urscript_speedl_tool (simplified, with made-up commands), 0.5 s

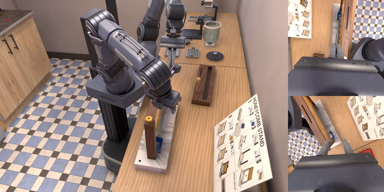R 47 594 601, 17 93 33, 81 6 -58, 45. L 90 601 902, -10 93 -36, -97 -1 24, 3. Base. Camera 981, -4 66 75, 100 6 0

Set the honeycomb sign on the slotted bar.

right: speedl(in_tool([-0.001, 0.000, 0.000, 0.00, 0.00, 0.00]), a=5)
right: rq_move(150)
left: speedl(in_tool([0.179, 0.067, 0.087, -0.01, 0.00, -0.02]), a=5)
left: rq_move(254)
set_base([0.000, 0.000, 0.000])
